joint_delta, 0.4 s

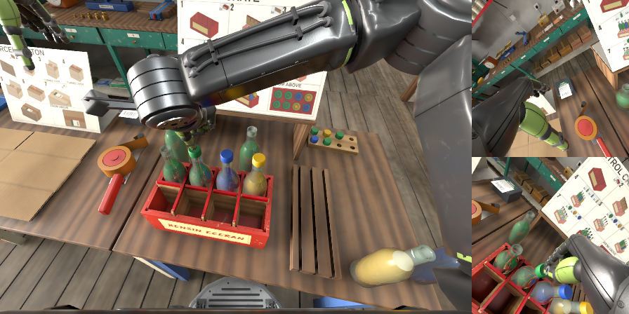R joints 117 1 -99 106 77 -84 108, 400 99 270, 0 0 -100, 100 0 0, 0, tips 14 43 124, 18 52 126, 6 43 67, -10 40 60, -21 40 54. L joints 106 63 -70 87 80 -91 23, 524 389 415, -1 0 -100, -100 -1 1, 96, tips 15 12 123, 21 -106 124, 4 -106 125, -13 -107 122, -28 -104 102. Torso joints 458. Base. Head 0 52. Camera 101 4 601, 62 0 -79, 0 -100 0

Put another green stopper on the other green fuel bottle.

R501500500501500499501501t502513495i501487495m500501496r500501497l500501498 L500501500501500500501500 B500500500 E500500
